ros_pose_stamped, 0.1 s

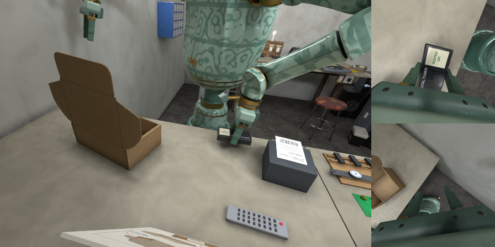R 514 -213 293, 24 1 -97, 9 -100 1, 55. L 171 327 46, 11 -9 -99, -66 -75 0, 57. Base. Camera 609 679 414, -47 -71 -53, -85 52 6
right_pose: {position: {x: 0.5145, y: -0.2129, z: 0.2931}, orientation: {x: -0.992, y: -0.047, z: -0.121, w: 0.001}}
right_gripper: {position: 0.0551}
left_pose: {position: {x: 0.1710, y: 0.3272, z: 0.0462}, orientation: {x: 0.933, y: -0.352, z: 0.068, w: 0.025}}
left_gripper: {position: 0.0575}
base: {forward: 0.0000, left: 0.0000, turn_left: 0.000}

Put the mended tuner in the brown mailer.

right_pose: {position: {x: 0.5146, y: -0.2133, z: 0.2928}, orientation: {x: -0.992, y: -0.047, z: -0.120, w: 0.002}}
left_pose: {position: {x: 0.2141, y: 0.3071, z: 0.0648}, orientation: {x: 0.933, y: -0.353, z: 0.068, w: 0.025}}
left_gripper: {position: 0.0475}
base: {forward: -0.0001, left: 0.0000, turn_left: 0.000}
